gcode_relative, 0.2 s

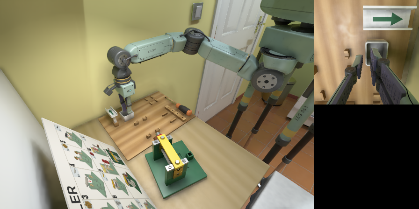R 822 -144 81, 0 0 -100, 36 -93 0, 15. Base. Camera 845 415 532, -22 -75 -62, -96 29 -1

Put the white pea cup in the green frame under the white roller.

G91 G1 X0.0 Y-0.1 Z-3.5
